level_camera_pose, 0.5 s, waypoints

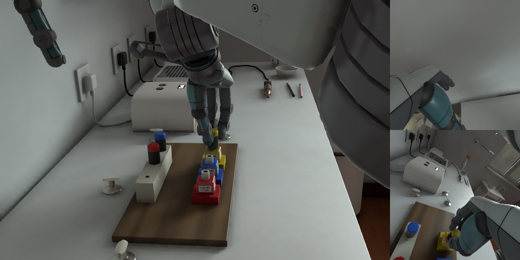R 18 320 827, 1 100 2, 44 -2 90, 13, tips 21 42 152, 34 74 154, 9 75 154. L -244 98 523, 0 100 0, 97 0 23, 119, tips 22 14 152, 30 -130 154, 6 -130 154. Camera 408, -2 35 93, 100 4 0
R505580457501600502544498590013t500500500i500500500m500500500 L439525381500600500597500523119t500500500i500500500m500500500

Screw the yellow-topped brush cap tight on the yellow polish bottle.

R504581457504600500600496509000t502515495i499492498m500492497
